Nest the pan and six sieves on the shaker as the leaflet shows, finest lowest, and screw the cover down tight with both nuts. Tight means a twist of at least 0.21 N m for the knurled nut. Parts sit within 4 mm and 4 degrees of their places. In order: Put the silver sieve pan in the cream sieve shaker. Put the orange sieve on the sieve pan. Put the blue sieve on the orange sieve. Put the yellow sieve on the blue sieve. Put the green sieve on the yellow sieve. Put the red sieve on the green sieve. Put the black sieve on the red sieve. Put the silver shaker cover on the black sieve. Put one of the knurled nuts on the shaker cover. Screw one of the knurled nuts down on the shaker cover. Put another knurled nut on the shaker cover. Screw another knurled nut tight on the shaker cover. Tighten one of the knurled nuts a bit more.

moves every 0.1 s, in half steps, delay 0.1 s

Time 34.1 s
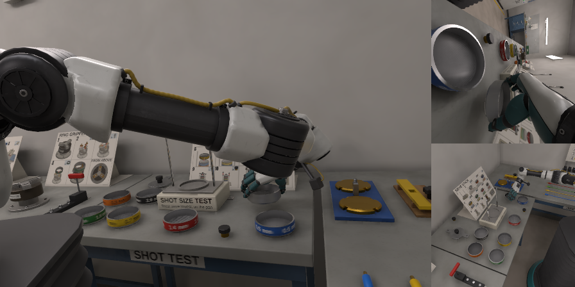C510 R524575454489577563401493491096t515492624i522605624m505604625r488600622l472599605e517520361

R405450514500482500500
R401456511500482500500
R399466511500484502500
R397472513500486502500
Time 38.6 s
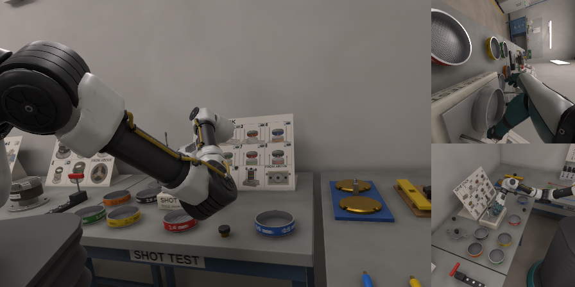C510 R465564483488579560401496485096t515482620i521612621m504612622r487613619l472610598e487546384

R411480468502494496500
R399490483504494498500t500498499i500502499m500502499r500502498l500502498
R398500505504496502500
R399506525502498504500t500498499m500502499
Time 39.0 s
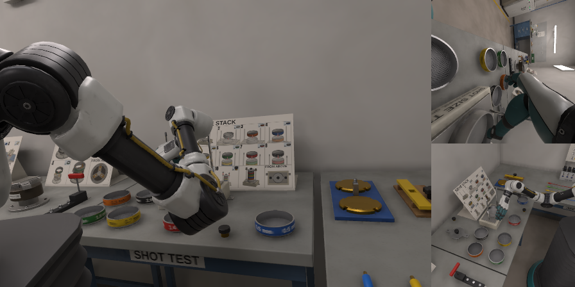C510 R449560476489578561402501481096t515482619i521612620m504613622r487613618l472610598e479553383

R404512540502500506500l499503498
R406514546504500506500
R410518550504500506500
R411518552502500506500
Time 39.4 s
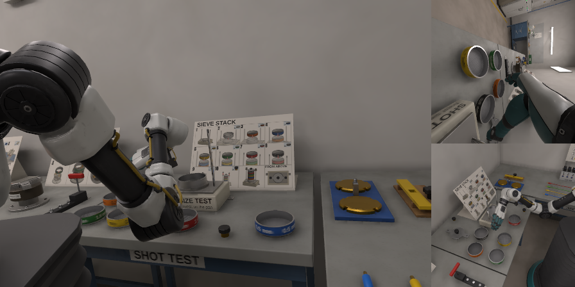C510 R429563484485577562402497481096t515480618i521614620m504614621r487615617l472611597e456558390

R413520554502502504500
R413520554
R415524554504504502500
R419526554
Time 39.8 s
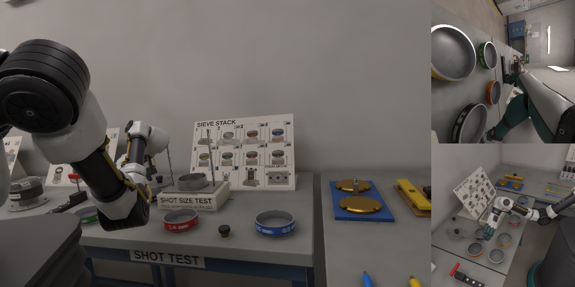C510 R410568495483576563402494481096t515480618i521614620m504615621r487615617l471612597e438554397

R428530551502504502500
R440530545502504500500
R456530536502504500500
R471524527502504500500
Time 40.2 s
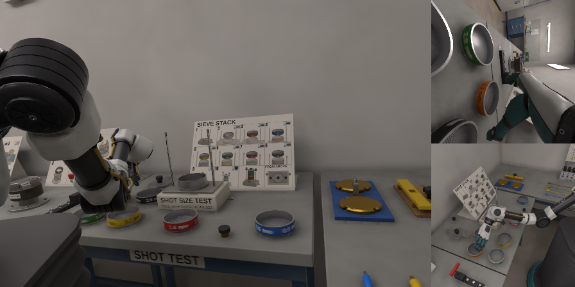C510 R395575506484575564402493483096t515480618i521614620m504615621r487615617l471612597e427546404

R487512513
R496502504502502500500
hold
hold
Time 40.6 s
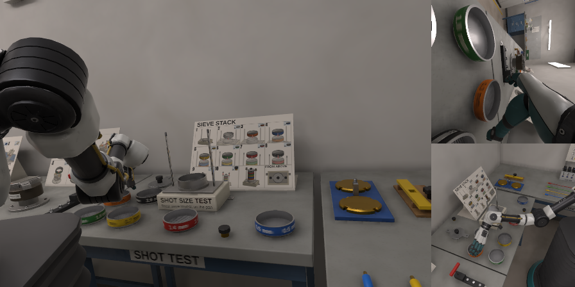C510 R391578511485575565401493485096t515480618i521614620m504615621r487615617l471612597e425542406

R494516498502504500500
R490536500502506500500
R490542500
R496526500500502500500
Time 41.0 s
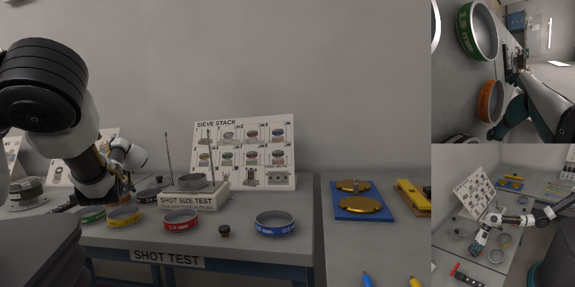C510 R390583511487574566401493487096t515480618i521614620m504615621r487615617l471612597e424543406

R500512498
hold
hold
Rt500505503i500494504m500493504r500495503l500495503
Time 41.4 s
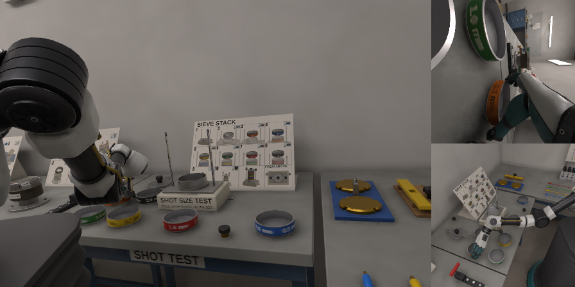C510 R390587511487574566401493488096t515480618i521614620m504615621r487615617l471612597e425543406

Rt500511506i500488506m500487504r500489505l501490507
Rt500511505i500486505m500487503r500489504l501490506
Ri500493502m500489501r500490502l501491505
Rt500510503i500496501m500498500l500496502
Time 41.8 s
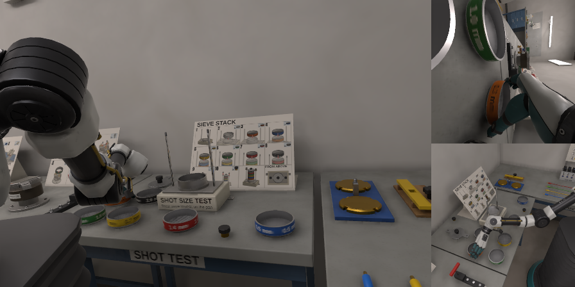C510 R390587511487574566401493488096t515484621i521607624m504604625r487605621l472603603e425543406

Rt500527505i499490503m500493501
Rt501542504i499480505m500488501
Rt501545502i499475505m500484501
Rt501541502i499472506m501482501
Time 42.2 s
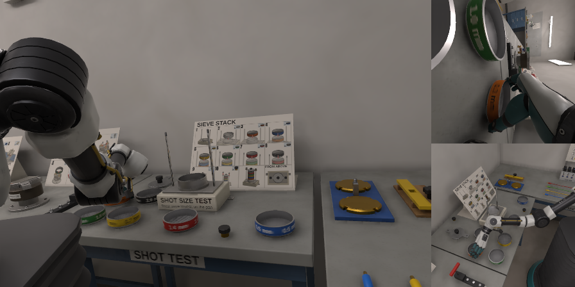C510 R390587511487574566401493488096t515492624i521608623m504605625r487600622l472599605e425543406

hold
hold
R500474494500498500500
R506452490500496500500
R521434479502490500500
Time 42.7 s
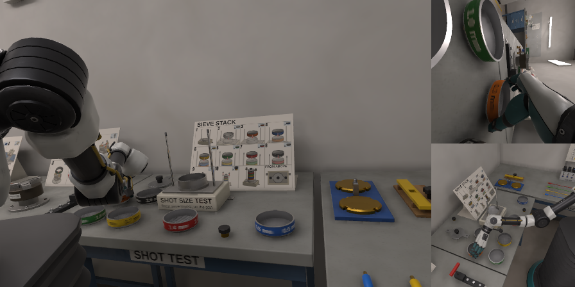C510 R390584510486574565401493487096t515491624i522608623m504604625r487600622l472599605e425543406

R538432464502488500500
R556438451500488500500
R571448443500488500500
R579458440500490500500
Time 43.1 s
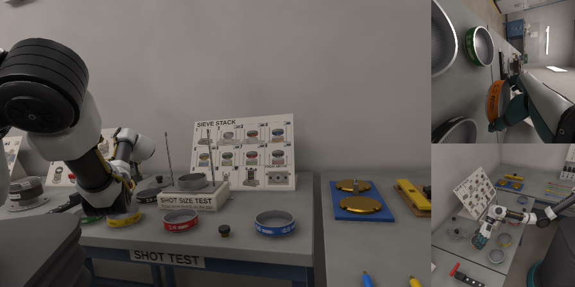C510 R399571503481574565402493480096t515491624i522608623m504604625r487600622l472599605e430548402

R583464438498492500500
R583468438498492500500
R585470440500492500500t500540502i498470506
R585472442500494500500
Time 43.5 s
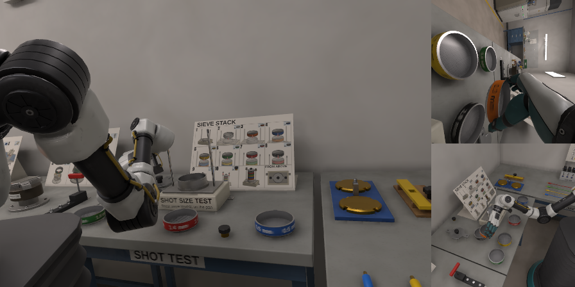C510 R417565490477574563404493474096t515491624i522608623m504604625r487600622l472599605e445555396

R587474442
R589474444500496500500
R590474450
R596474460498500500500
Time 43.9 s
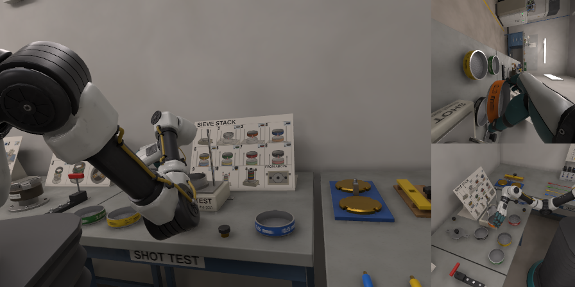C510 R436560478476574563405493471096t515491624i522608624m504604625r487600622l472599605e467557387

R597478473498504500500
R598484495500506500500
R593492518500510500500
R576504542500514500500
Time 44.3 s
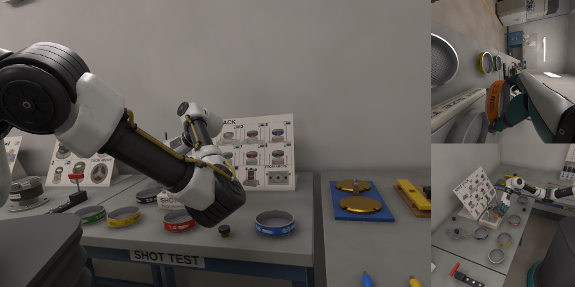C510 R457557475478574563404493474096t515491624i522608624m504604625r487600622l472599605e491547379

R556512553500514500500
R536516548500512500500
R526514539500510498500
R513508521502506498500
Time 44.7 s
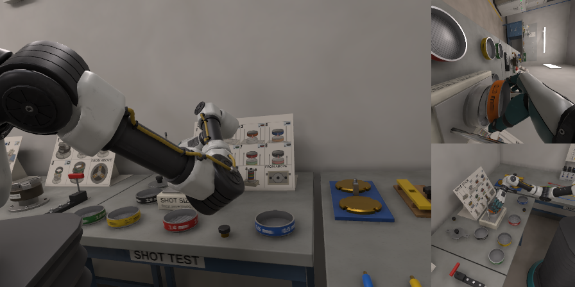C510 R468560485483574565402492483096t515491624i522607624m504604625r487600622l472599605e491543384

hold
hold
hold
R496500498498502502500
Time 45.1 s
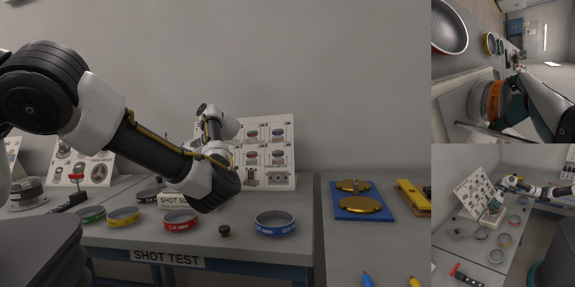C510 R469561487485574566401493485096t515491624i522607624m504604625r487600622l472599605e489543386

R494506498496502504500
R494508498
R496508498
R498508496
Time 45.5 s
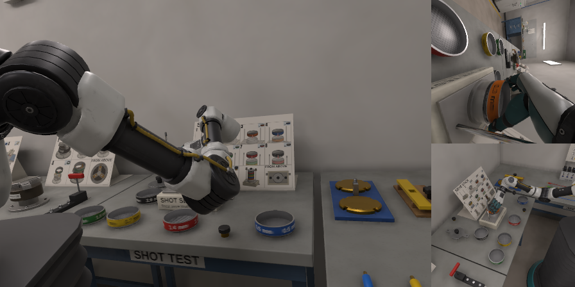C510 R469563487484575564401491486096t515491624i522607624m504604625r487600622l472599605e489544386

R498508496t501530503i498477505m501487501
R498504496t500510502i499493502m500496500
Rt500499500i500501499m500501500r500501500l500501499
Rt500498500i500504498m500504500r500504500l500504498
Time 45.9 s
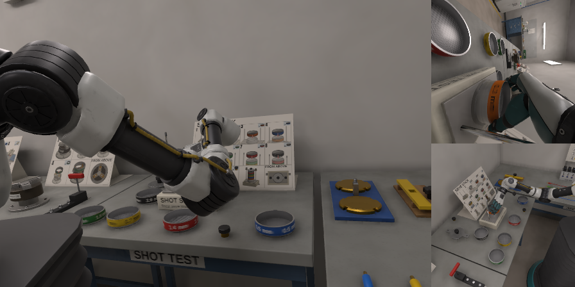C510 R469565487484575564401491486096t514489623i521607624m504604625r487600622l472599605e488545386

Rt500497499i500506497m500505498r500506500l500506497
Rt501492496i500509495m500508496r500511497l500509495
Rt501493495i500504497m500506496l500505497
Rt502495496i500498501m500502499r500506497l500503498
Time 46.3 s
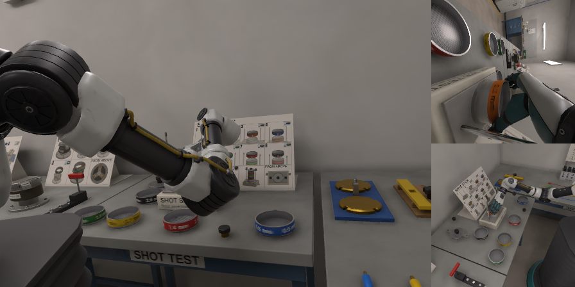C510 R469565487484575564401491486096t514481620i522615619m504612622r487609620l472608600e488544386

Rt501500499l500501499
Rt500502500l500501499
Rt501502501l500502499
Rt500502501l499504497
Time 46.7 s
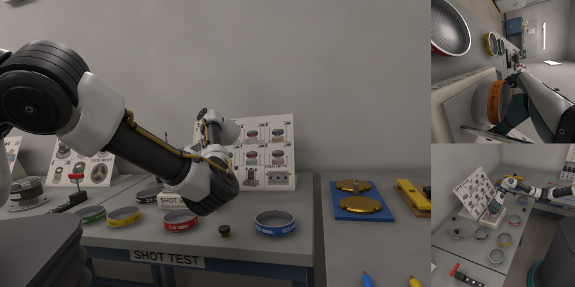C510 R469565487484575564401491486096t515480618i521612621m504612622r487613618l472607600e488545386

Rl499503498
Rl500500499
Rl500499501
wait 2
R493478488
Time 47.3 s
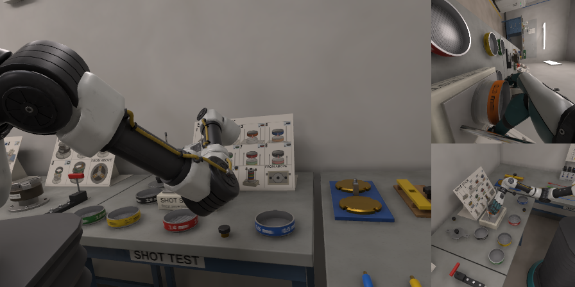C510 R469565487484575564401491486096t516482619i521612621m504612622r487613618l472610598e488545386

R489460479
R483454471498506498500
R480460465498512498500
R476470461496522496500
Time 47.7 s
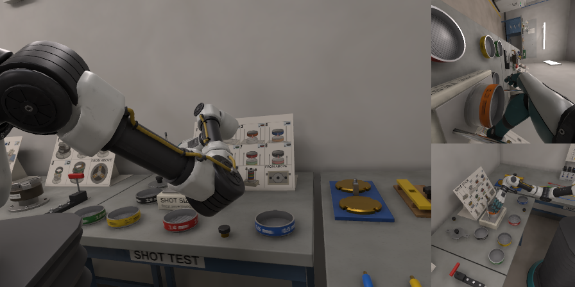C510 R467559484485575564401492487096t516482619i521612621m504612622r487613618l472610599e491544383

R480478459494530494500
R486486461494534494500
R494492464496534494500
R500500466496536494500
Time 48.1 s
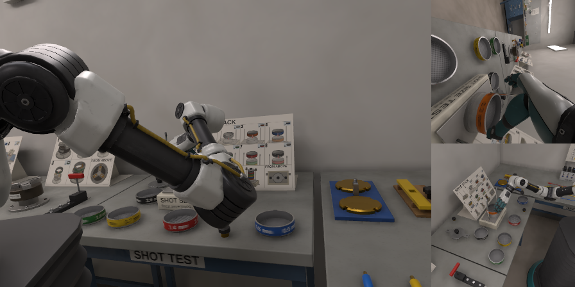C510 R464555476501578563400495507096t516482619i522612621m504612622r487613618l472610599e496546373

R506502468498536496500
R508504468500538496500
R512504469502538496500
R514506467504536496500
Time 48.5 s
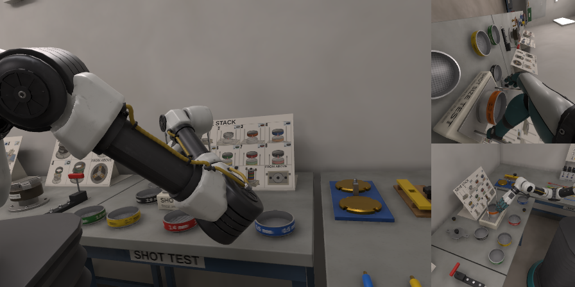C510 R466555469520578559406499533096t516482619i522612621m504612622r487613618l472610599e496549365

R516508467504536496500t499498499i500502498m500502498r500502499l500502498
R518508467506536498500
R520508467508536498500m500502499
R522510467508538498500l500503497
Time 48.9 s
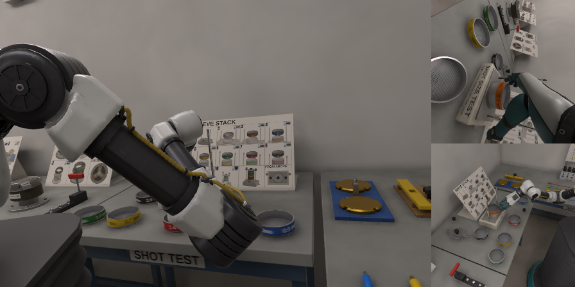C510 R471557462536576554418498557096t515480619i522613620m504614621r487614617l472609599e494554356

R522512467506538498500
R526512467506536498500
R527512469506536498500
R529514471506538498500
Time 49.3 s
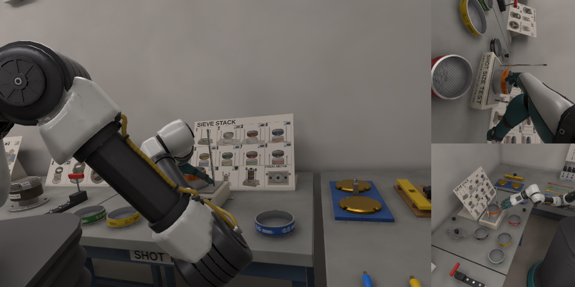C510 R477560455550573546436495577096t515480618i522614619m504615621r487615617l473609599e488559347

R531516471506538498500
R533516472506536498500
R533516472506536498500
R535516472504538498500
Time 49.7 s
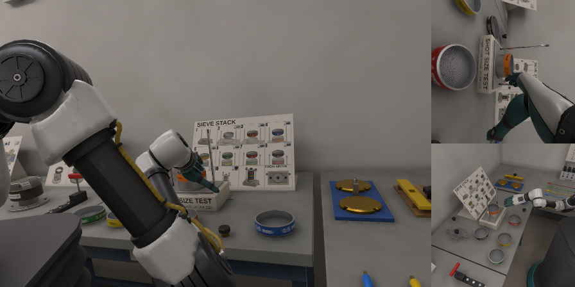C510 R484563448561571535459491591096t515480618i522614619m504615621r487615617l473609599e482564341

R537516472504538498500
R541514472504538498500
R545516470502538498500
R549514470500538498500
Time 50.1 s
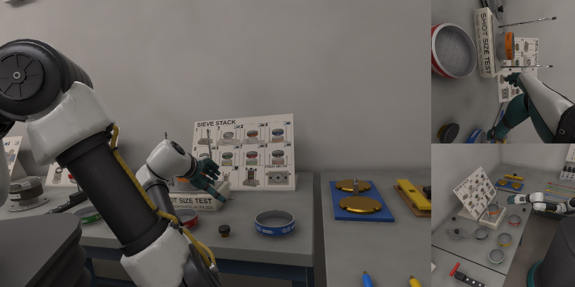C510 R493567442568570520484488598096t515480618i522614619m504615621r487615617l473609599e478565338

R553514470500538500500
R557514471500538502500
R561514471498536502500
R565514471496536502500
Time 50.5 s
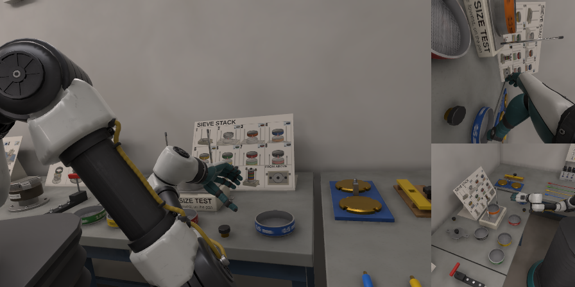C510 R505571435571571501512487598096t515480618i522614619m504615621r487615617l473609599e484562337

R565514473496536504500
R561516475496534506500
R555516479498530506500
R543516484498524504500
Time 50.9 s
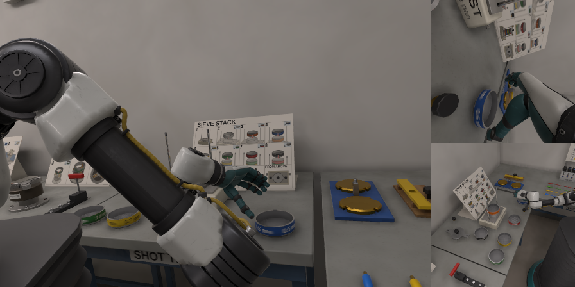C510 R518575428566573481537491593096t515480618i522614619m504615621r487615617l473609599e495554338

R531514489498518504500
R514506495
R504500498500504500500
hold
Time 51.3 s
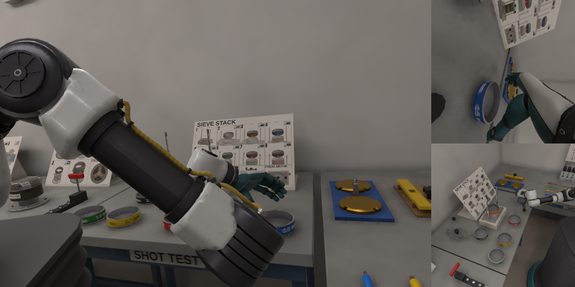C510 R526578425560575472549493587096t515480618i522614619m504615621r487615617l473609599e499550339

R496496500500500500500
hold
hold
hold
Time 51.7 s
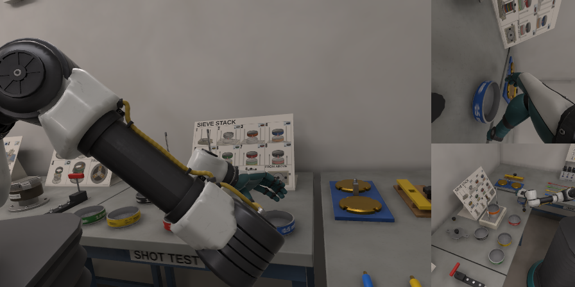C510 R526578425560575472549493587096t515480618i522614619m504615621r487615617l473609599e499551339

hold
R498498502
R498498504
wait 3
R502520496500502500500
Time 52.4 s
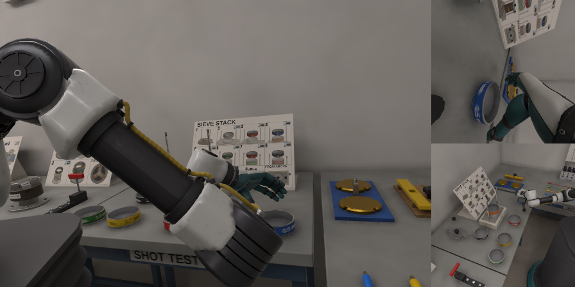C510 R526578426560575472549493587096t515480618i522614619m504615621r487615617l473609599e499551340

R504540494500506500500
R502542494
R500528498
R498514500
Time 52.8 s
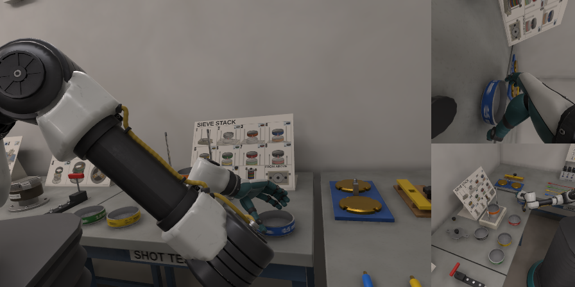C510 R526585425559575470552493585096t515480618i522614619m504615621r487615617l473609599e495555339

R498504500
hold
Rt500505503i500496503m500494504r500494504l499492505
Rt500511506i499491506m500488505r500488505l499486508
